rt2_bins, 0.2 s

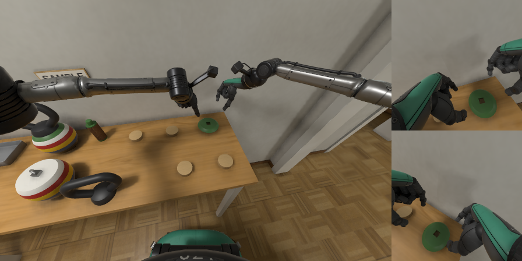R 614 -111 144, -12 32 -94, 94 33 -1, 33, tips 15 14 125, 15 79 125, 6 43 74, -10 40 66, -21 40 59. L 572 5 144, 11 -32 -94, -94 -34 1, 33, tips 15 -14 125, 15 -79 126, 6 -44 75, -10 -40 66, -21 -39 60. Base. Head 0 41. Camera 135 0 499, 67 0 -75, 0 -100 0

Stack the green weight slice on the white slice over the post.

0 129 126 119 128 128 128 169 128 128 128 128 128 128 128 128 128 128 128 128 128 128 128 130 127 120 128 128 128 168 128 128 128 128 128 128 128 128 128 128 128 128 128 128 128 128 128 128 128 128
